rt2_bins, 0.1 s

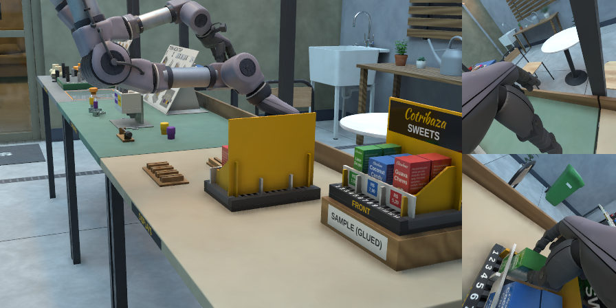R 524 -416 114, 1 -9 -100, 94 -34 4, 15, tips 15 26 124, 22 68 126, 5 45 63, -12 42 56, -28 40 51. L 687 99 252, 23 -4 -97, -83 -54 -17, 96, tips 15 12 123, 26 -105 124, 5 -106 125, -16 -106 122, -40 -102 103. Base. Camera -365 -1534 460, 53 81 -25, 84 -55 1

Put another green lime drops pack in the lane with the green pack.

0 128 128 128 128 128 128 213 128 128 128 128 129 128 128 128 128 128 128 128 128 128 128 128 128 128 128 128 128 0 128 128 128 128 128 128 128 128 128 128 128 128 128 128 128 128 128 128
